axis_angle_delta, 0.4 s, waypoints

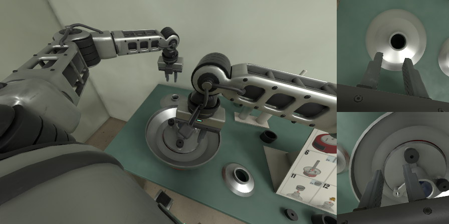R 311 95 188, 0 1 -100, -28 96 1, 31. L 569 350 191, 29 12 -95, 39 -92 1, 32. Base. Head 35 45. Camera 107 47 493, 58 41 -71, 57 -82 0

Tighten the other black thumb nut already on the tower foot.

right position: -1.0 3.1 -1.0; rotation: 0.00 0.00 1.00 36.4
left position: 1.5 1.3 -0.1; rotation: 0.05 -0.07 1.00 21.5
